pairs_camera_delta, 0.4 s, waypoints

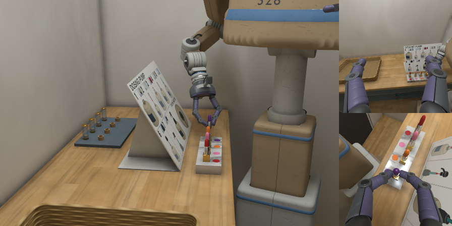R 136 31 1211, 18 93 -32, -96 10 -25, 9, tips 0 -12 145, 0 13 146. L 369 -229 780, -97 10 21, 18 -27 95, 126, tips 0 75 146, 0 -74 147. Base. Camera 1354, -1 -95 -30

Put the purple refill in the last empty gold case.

R: position x=-2 y=+0 z=+0 rotation rx=+0.0 ry=+0.0 rz=+0.1 grip=-9 thumb thumb_x=+0 thumb_y=+21 thumb_z=-11 index index_x=+0 index_y=-32 index_z=-18 | L: position x=+0 y=+0 z=+0 | base forward=+0 left=+0 turn_left=+0.0
